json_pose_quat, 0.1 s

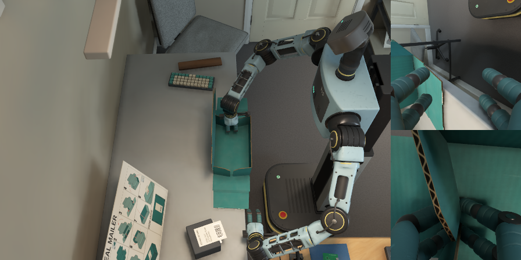R 438 -119 816, -6 -13 -99, -5 99 -13, 0, tips 19 -3 127, 19 10 129, -19 8 127, -19 -8 125. L 368 358 814, -2 -79 -61, 2 61 -79, 60, tips 18 38 131, 19 -38 131, -19 -38 131, -19 38 131. Base. Camera 530 951 2409, 4 -55 -83, -100 -1 -5
{"right": {"position": [0.438, -0.119, 0.816], "rotation": [0.032, 0.023, -0.997, 0.065], "gripper": 0.000, "thumb": [0.019, -0.003, 0.127], "index": [0.019, 0.010, 0.129], "middle": [-0.019, 0.008, 0.127], "ring": [-0.019, -0.008, 0.125]}, "left": {"position": [0.368, 0.358, 0.814], "rotation": [0.005, -0.012, -0.898, 0.440], "gripper": 0.060, "thumb": [0.018, 0.038, 0.131], "index": [0.019, -0.038, 0.131], "middle": [-0.019, -0.038, 0.131], "ring": [-0.019, 0.038, 0.131]}, "base": [0.000, 0.000, 0.000]}

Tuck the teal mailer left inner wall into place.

{"right": {"position": [0.437, -0.121, 0.805], "rotation": [0.041, 0.024, -0.996, 0.071], "thumb": [0.020, 0.014, 0.116], "index": [0.019, -0.002, 0.125], "middle": [-0.019, 0.004, 0.127], "ring": [-0.019, 0.003, 0.119]}, "left": {"position": [0.369, 0.351, 0.772], "rotation": [0.004, -0.004, -0.899, 0.437], "gripper": 0.061, "ring": [-0.019, 0.038, 0.132]}}
